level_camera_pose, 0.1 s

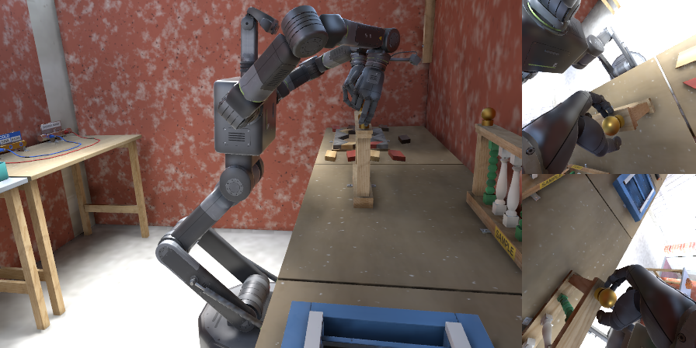R 308 177 1208, -17 88 45, -32 38 -87, 46, tips 15 17 124, 24 78 126, 6 78 126, -10 40 64, -21 39 57. L 387 178 1602, 41 88 -23, 91 -37 20, 46, tips 15 -16 124, 24 -77 125, 7 -77 125, -10 -41 64, -22 -39 58. Base. Camera 1267, -2 27 96, 100 6 0
R577544552483588545468538413046t500500500i500500500m500500500r500500500l500500500 L597545650541588477591463520046t500500500i500500500m500500500r500500500l500500500 B500500500

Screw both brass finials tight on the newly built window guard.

R577544552468588535502538407046t500501500m500501500r500500501l500500502 L597545650547588492579462548046r500500501l501500502
